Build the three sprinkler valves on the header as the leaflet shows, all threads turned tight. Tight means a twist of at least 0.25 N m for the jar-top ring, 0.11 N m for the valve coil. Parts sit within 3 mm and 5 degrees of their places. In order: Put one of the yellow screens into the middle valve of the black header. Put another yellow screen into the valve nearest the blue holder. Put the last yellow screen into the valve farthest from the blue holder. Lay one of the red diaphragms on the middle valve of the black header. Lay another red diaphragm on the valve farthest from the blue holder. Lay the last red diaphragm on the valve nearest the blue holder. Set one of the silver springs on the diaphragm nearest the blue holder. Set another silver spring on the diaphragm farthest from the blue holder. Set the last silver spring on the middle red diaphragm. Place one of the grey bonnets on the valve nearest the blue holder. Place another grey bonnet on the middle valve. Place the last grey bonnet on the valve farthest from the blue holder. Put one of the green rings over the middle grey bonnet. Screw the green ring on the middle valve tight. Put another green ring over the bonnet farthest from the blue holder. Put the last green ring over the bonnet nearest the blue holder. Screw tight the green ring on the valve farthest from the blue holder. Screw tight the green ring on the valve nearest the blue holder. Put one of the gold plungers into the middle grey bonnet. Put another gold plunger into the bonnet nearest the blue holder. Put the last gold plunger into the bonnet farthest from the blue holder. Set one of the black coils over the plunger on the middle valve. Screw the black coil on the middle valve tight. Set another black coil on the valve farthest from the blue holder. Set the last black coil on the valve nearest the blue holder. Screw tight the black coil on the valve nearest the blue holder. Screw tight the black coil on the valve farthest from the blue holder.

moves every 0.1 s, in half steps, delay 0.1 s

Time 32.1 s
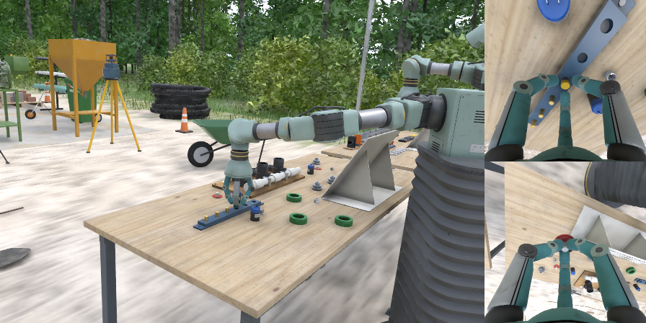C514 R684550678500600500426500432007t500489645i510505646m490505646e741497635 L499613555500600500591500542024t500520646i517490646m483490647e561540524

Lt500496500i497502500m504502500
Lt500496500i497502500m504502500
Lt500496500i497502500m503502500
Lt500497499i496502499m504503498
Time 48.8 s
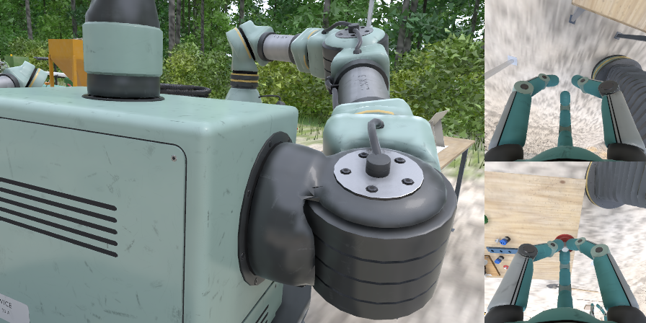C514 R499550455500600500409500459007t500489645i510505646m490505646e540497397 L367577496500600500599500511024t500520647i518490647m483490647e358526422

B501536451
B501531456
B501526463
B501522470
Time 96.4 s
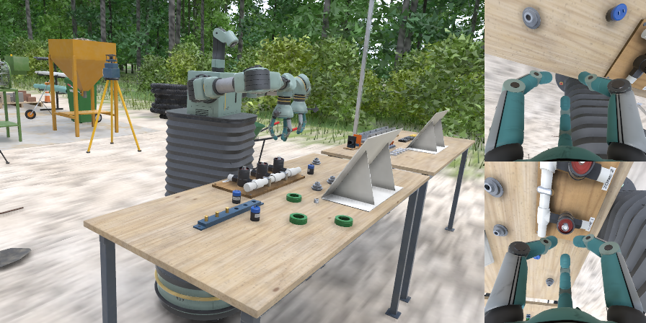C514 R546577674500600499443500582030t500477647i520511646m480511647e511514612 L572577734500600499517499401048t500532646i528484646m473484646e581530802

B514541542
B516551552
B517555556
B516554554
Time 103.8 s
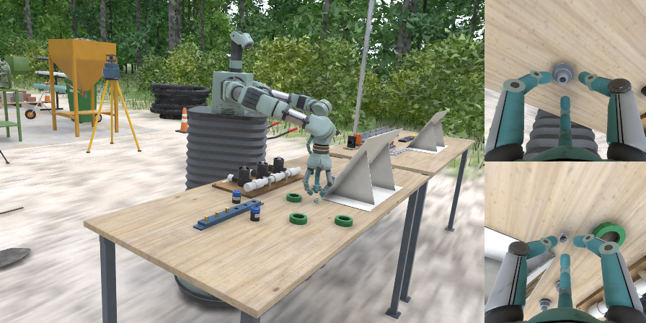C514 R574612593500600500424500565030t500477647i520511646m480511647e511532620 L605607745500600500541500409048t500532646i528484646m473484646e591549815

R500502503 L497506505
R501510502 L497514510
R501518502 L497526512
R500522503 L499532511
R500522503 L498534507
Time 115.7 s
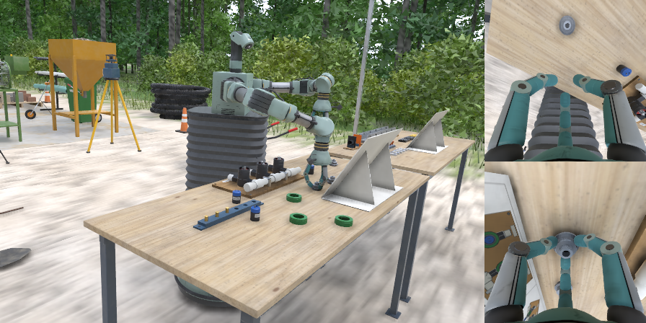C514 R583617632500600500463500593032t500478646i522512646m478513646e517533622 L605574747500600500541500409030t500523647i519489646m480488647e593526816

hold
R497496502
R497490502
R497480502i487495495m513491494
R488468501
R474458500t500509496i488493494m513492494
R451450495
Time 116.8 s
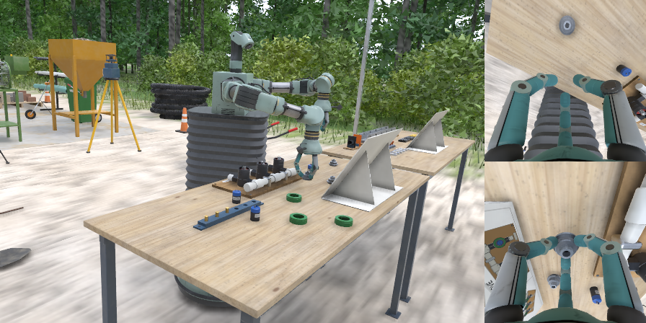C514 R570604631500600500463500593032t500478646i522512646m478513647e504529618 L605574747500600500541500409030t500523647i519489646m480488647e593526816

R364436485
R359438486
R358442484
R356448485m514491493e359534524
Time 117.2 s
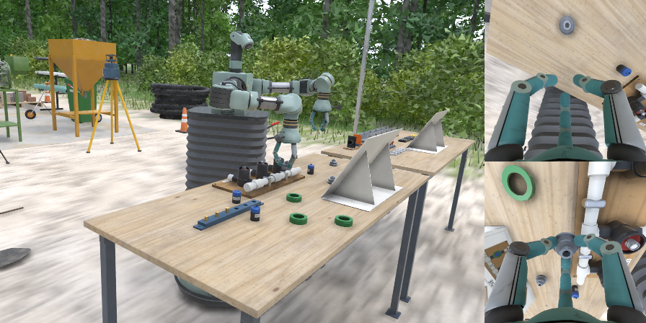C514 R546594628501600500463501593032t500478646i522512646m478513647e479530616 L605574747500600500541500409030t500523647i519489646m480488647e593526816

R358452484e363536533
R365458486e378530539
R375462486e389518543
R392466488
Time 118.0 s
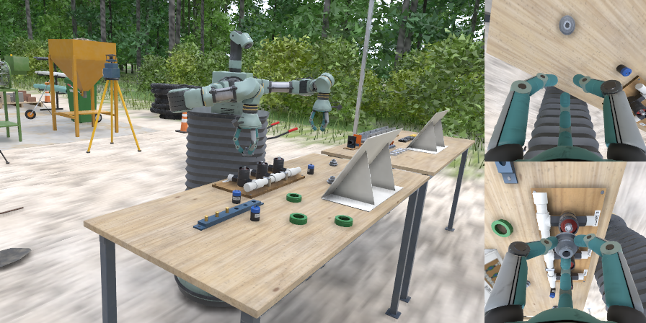C514 R507582623500600500463500593032t500478646i522512646m478514647e439537629 L605574747500600500541500409030t500523647i519489646m480488647e593526816

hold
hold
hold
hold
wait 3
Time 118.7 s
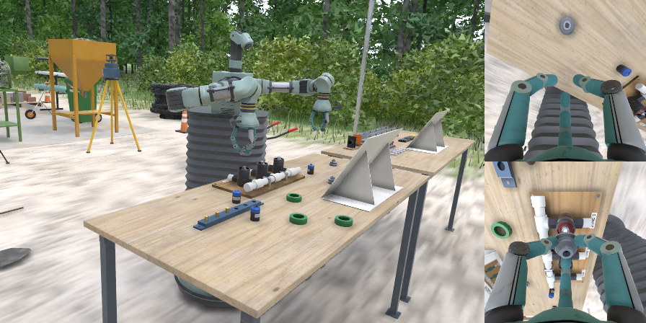C514 R506581623500600500463500593032t500478646i522512646m479514647e437536630 L605574747500600500541500409030t500523647i519489646m480488647e593526816

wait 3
R498506501503500500500 L507510499t500508500i507496500m494496500
R498516501506500498500 L520526497t500509500i508495500m492496500
R500530500507500499500 L539544492
R500538500506500498500 L557556486
R498544501e500524503 L569566481m499499500
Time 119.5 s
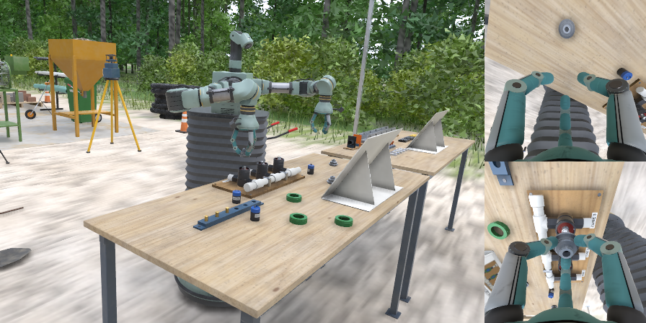C514 R506584623500600503463498593032t500478646i522512646m479514647e437537631 L608578746500600500541500409045t500531647i526485646m473485647e593528814

R497544502 L576572481
R497540502 L569576484
R500532503 L556576487
R500524503 L538572490
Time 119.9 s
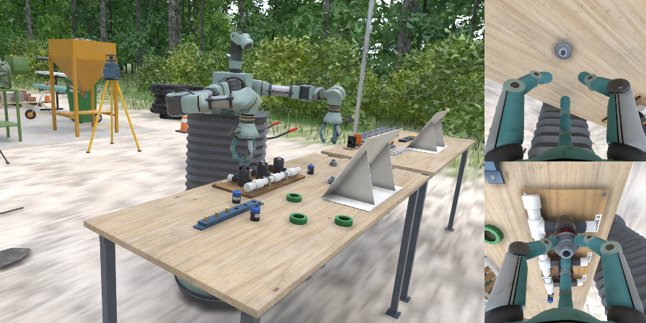C514 R506592623501600504463496593032t500478646i522512646m479514647e436541631 L621591742499600500541501409048t500532647i527484646m472484647e593534807

R497518502 L525566496
R497512502 L513558500
R497508502 L506546501
Ri484492493m514489493 L502530499
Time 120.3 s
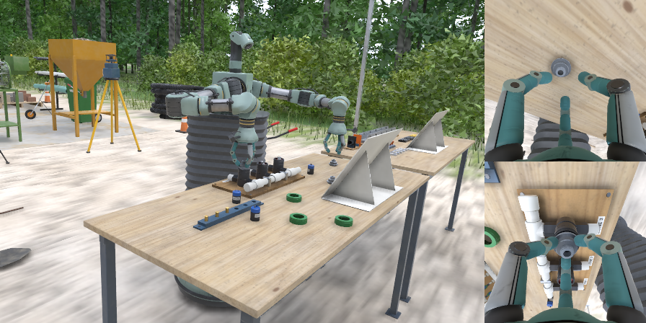C514 R506596623501600504463497593032t500479645i522512646m479514647e436542632 L627603741500600500541500409048t500532647i527484646m472484647e592541802

L499514498
Rt500510496i483491492m515489492
hold
R497508502
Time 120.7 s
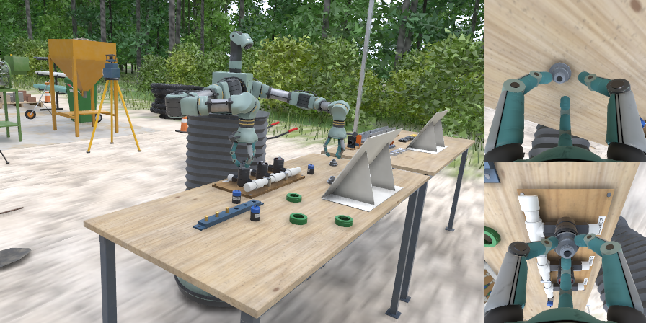C514 R506596623502600504463497593032t500479645i522512647m479514646e435542632 L627607740500600500541500409048t500532647i527484646m472484647e591544801

hold
Ri482491491m516488492
R497506502 L500498503
R497500502 L500506510
R497490502 L502516516
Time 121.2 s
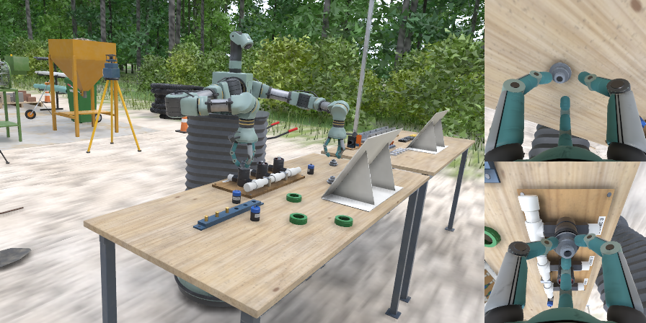C514 R506596623502600504463497593032t500479645i522512647m479514646e435542632 L627607741500600500541500409048t500532647i527484646m472484647e591544801

R498472501 L499526518
R500450503 L500530516e493530508
R499438506e511484491 L497532512
R498436507 L498530507
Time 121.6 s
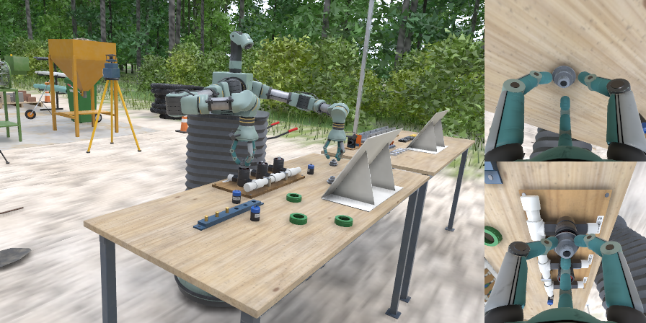C514 R506593622501600504463497593032t500479645i522512646m478513647e436540632 L627611743500600500541500409048t500532647i527484646m472484647e591547804

R498444504 L498522504
R497456502 L498516501
R497472502
hold
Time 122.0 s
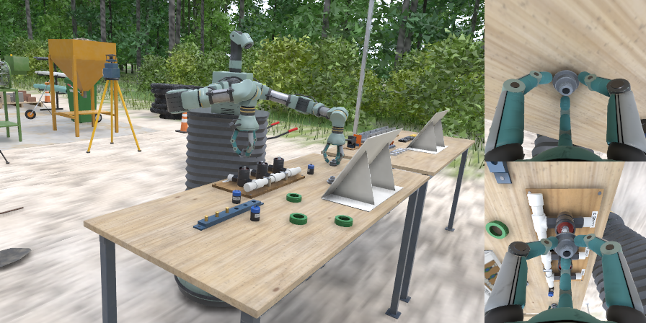C514 R506583623501600504463497593032t500479645i522512646m478513647e437538631 L627616744500600500541500409048t500532647i527484646m472484647e590550803

hold
Lt500496500i497502500m504502500
R498496501 Lt500495500m505503500
Lt500495500i497502500
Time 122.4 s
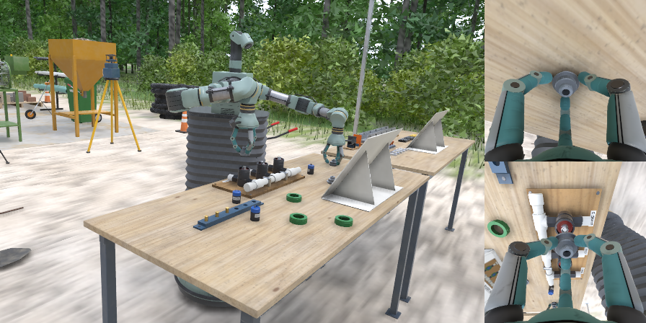C514 R506582623501600504463497593032t500479645i522512646m478513647e437537631 L627617743500600500541500409046t500531647i527484646m473484647e590551803

Lt500495500i496502500m505503500
Lt500496500i497502500
Li496502500
Lt500497499i498501499m504503498
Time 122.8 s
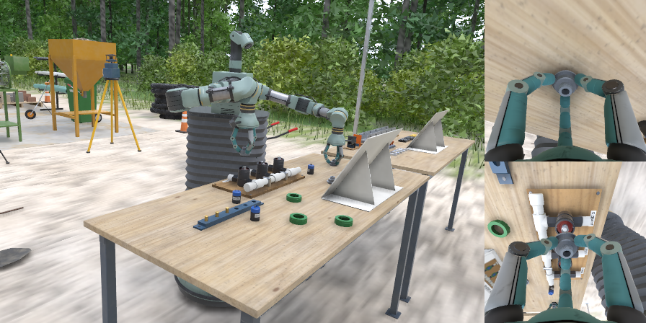C514 R506581623501600504463497593032t500479645i522512646m478513647e437537631 L627617743500600500541500409035t500525647i523487646m478487647e590551803

Lt500493497i493504497m509506496
Lt500492497i492505497m511507495
Lm510507495
Li492505497
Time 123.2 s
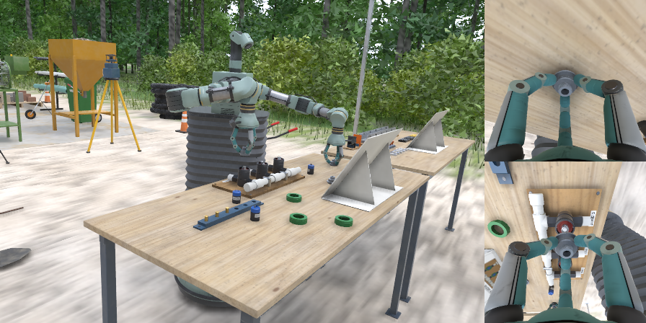C514 R506582623501600504463497593032t500479645i522512646m478513647e437537631 L627617743500600500541500409032t500523646i521488646m479487647e590551803

Li492504496
hold
hold
Rm517490492
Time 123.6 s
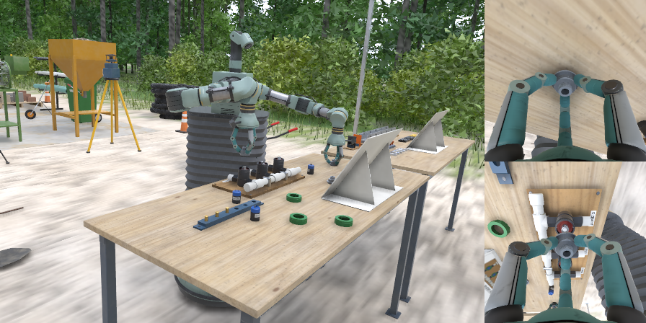C514 R506582623501600504463497593032t500479645i522512646m478513647e437537631 L627617743500600500541500409032t500524646i521488646m479487647e590551803

Li491504497m511508495
hold
hold
hold
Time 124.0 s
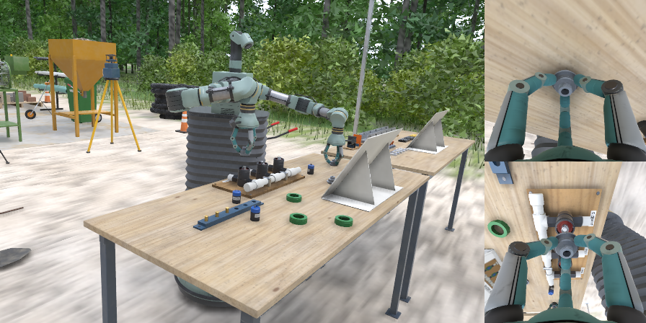C514 R506582623501600504463497593032t500479645i522512646m478514647e437537631 L627617743500600500541500409032t500524646i521488646m479487647e590551803

R500506503500500503500
R500516503499500506500
R501528502499500508500
R501538502
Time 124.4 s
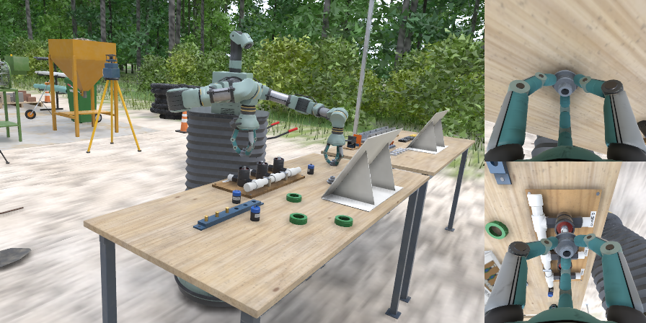C514 R506583623499600504463496593032t500479645i522512646m478514647e437537630 L627617744500600500541500409032t500524646i521488646m479487647e590551803

R500544503
R498544501e503520500
R497538502e501520502
R498532501e503518500
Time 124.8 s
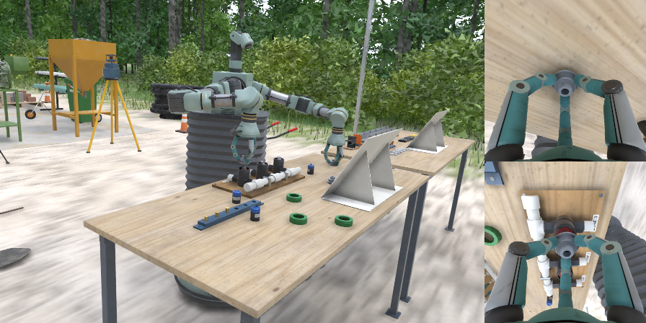C514 R506591623497600504463495593032t500479645i522512646m478514647e438538630 L627617743500600500541500409032t500524646i521488646m479487647e590551803

R498524501 Li492503497m510508495
R498518501
R498512504
R498506504
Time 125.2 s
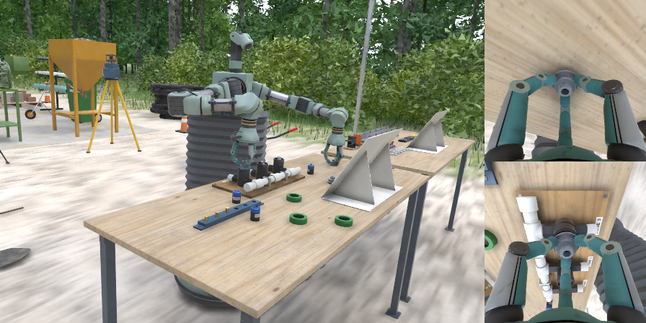C514 R506596623497600504463495593032t500479645i522512646m478514647e438540630 L627617743500600500541500409032t500523646i521487646m479488647e590551803

hold
R498500501
R498498501
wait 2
Rt500505499i491496497m508495497
Rt500499500i499500500m500499500
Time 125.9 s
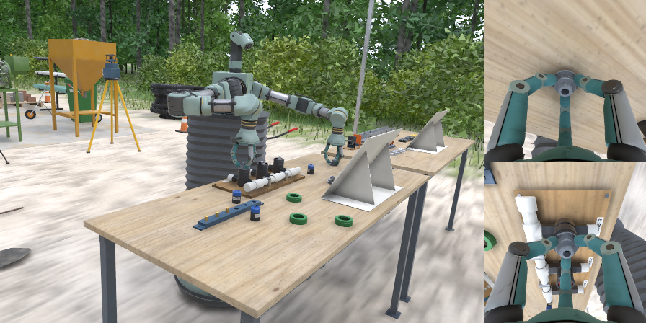C514 R506597623497600504463495593032t500479645i522512646m479514647e438541630 L627617744500600500541500409032t500524646i521487646m479488647e590551803

Rt500498500i501501500m499501500
Rt500497500i503501500m497501500
Rt500497500i503502500m496502500
Rt500493500i505503500m494503500
Rt500493501i503502500m496502500
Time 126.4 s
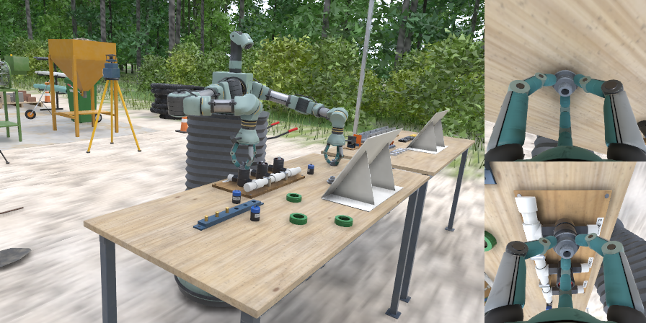C514 R506597623497600504463495593038t500476646i524513647m476515647e438541630 L627617743500600500541500409032t500524646i521487646m479488647e590551803

Rm498500500
hold
Rt500499500
R498494501
R498492501
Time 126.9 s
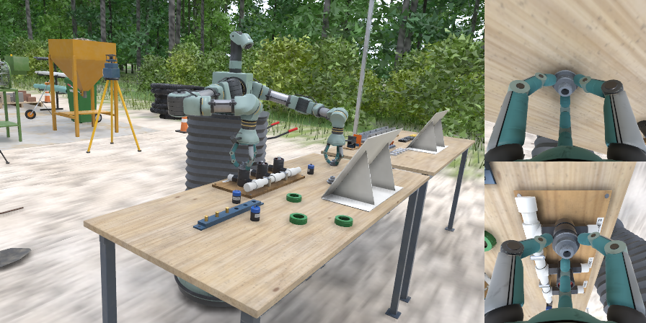C514 R506597623497600504463495593047t500469646i527515647m472516647e438541630 L627617743500600500541500409032t500524646i521487646m479488647e590551803

R497486502
R498482504
R498472504
R500462503500502500500
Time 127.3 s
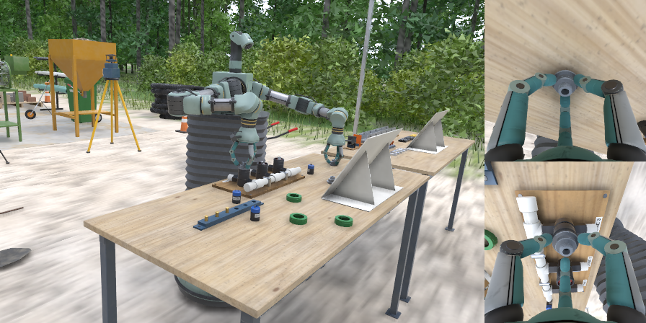C514 R506595623497600504463495593047t500469646i527515647m472516647e438540630 L627617743500600500541500409032t500523646i521487646m479488647e590551803

R505458503500504500500
R516460508498506501500
R534466514497506500500
R556474522497506500500e557498468
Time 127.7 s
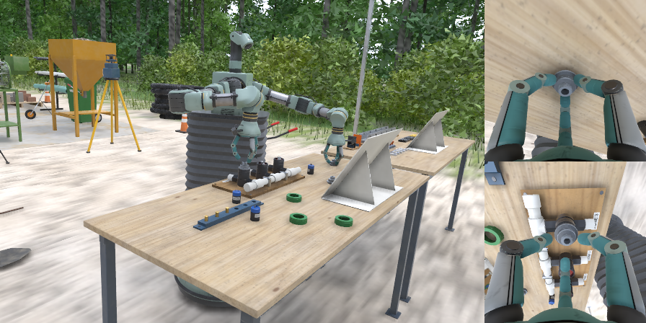C514 R508589623497600503465496594047t500469646i527515647m472516647e439538629 L627617744500600500541500409032t500523646i521487646m479488647e590551803

R580482531499506498500e583500460 L498498501
R602490540499506498500e607496455
R619498544499506498500
R629504549499506498500
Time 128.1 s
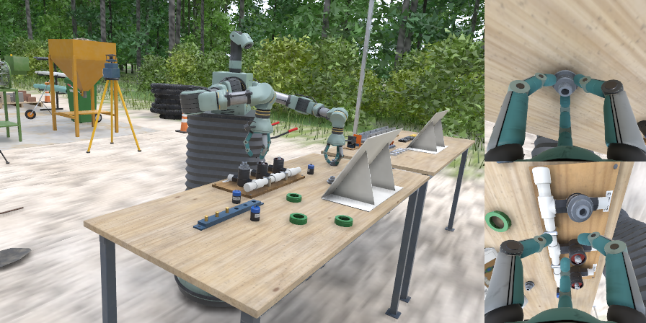C514 R522586628497600503469497595047t500469646i527515647m472516647e451537623 L627617743500600500541500409032t500523646i521487646m479488647e590551803

R635510552499506498500
R639514554499508498500
R639520554499508498500
R640524553
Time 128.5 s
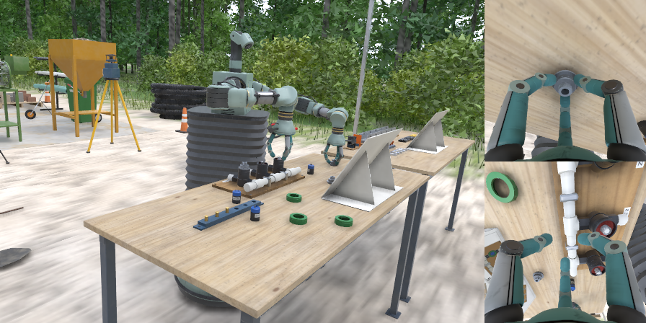C514 R546589637497600502473498596047t500469646i527515647m472516647e477530616 L627617743500600500541500409032t500524646i521487646m479488647e590551803

R640528553500506497500
R640528553500506497500
R639530554500508497500 Li492503497m511508494
R639532554498508497500e651502550
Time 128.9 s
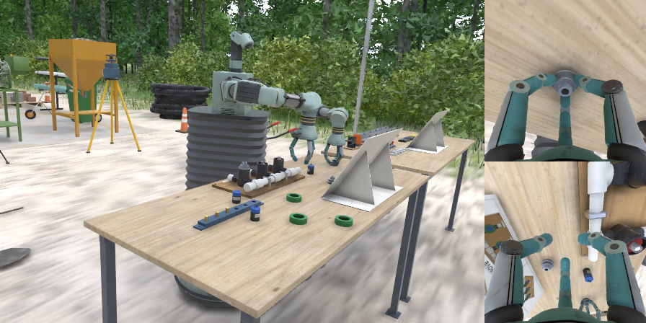C514 R571594645498600502476498597047t500469646i527515647m472516647e504525618 L627617743500600500541500409032t500524646i521487646m479488647e590551803

R632532552e637508555
R617532546498506497500e622508559
R598530538500506497500e597518553
R573530529500508497500e577518546
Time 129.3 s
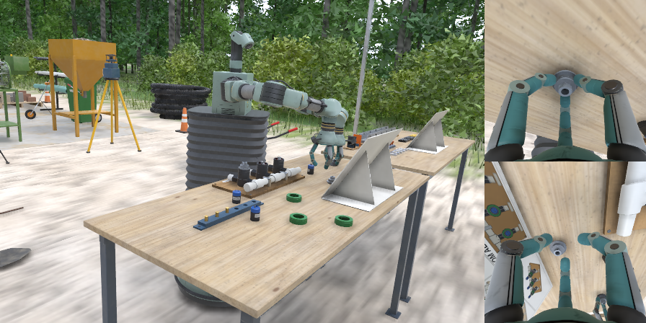C514 R594600653498600501480499598047t500469646i527515647m472516647e528525627 L627617743500600500541500409032t500524646i521487646m479488647e590551804

R553524522498506497500e557518537 Lt500492497i490504496m513509494
R535522516498506497500e538520526 Li491504496m513508494
R521520511499506498500e528520519
R511516507499506498500
